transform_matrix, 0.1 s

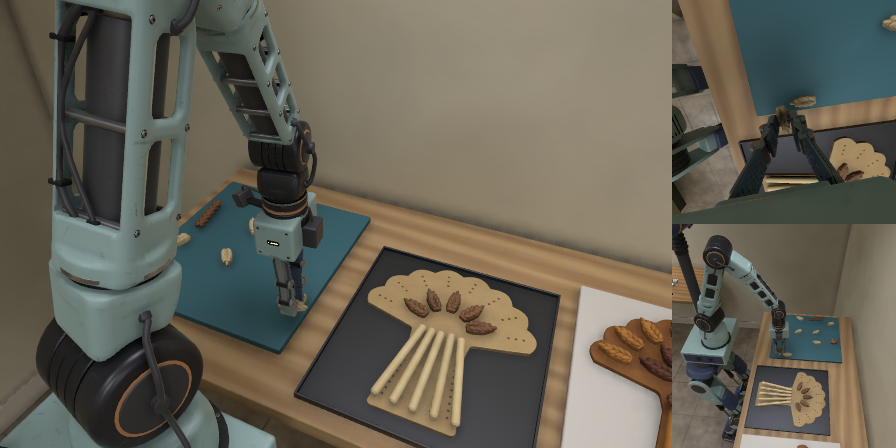R 353 24 79, 1 1 -100, 99 12 1, 21. Base. Camera -148 -301 674, 72 35 -60, 43 -90 -1
matrix: -0.125 0.992 0.006 0.353 0.992 0.125 0.014 0.024 0.013 0.008 -1.000 0.079; gripper: 0.021
base: 0.000 0.000 0.000

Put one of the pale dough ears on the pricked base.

matrix: -0.145 0.989 0.006 0.375 0.989 0.145 0.005 -0.033 0.004 0.007 -1.000 0.079; gripper: 0.020
